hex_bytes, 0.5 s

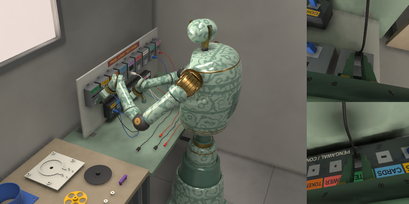R -183 1195 2014, -58 76 29, -44 1 -90, 17. L -319 1029 1743, -58 77 28, -44 -1 -90, 17. Base. Camera 1290, 0 51 86, 100 0 0

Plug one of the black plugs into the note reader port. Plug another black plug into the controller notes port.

79F7F484B800800800FFF7A8801843800800800FFF7F9800801
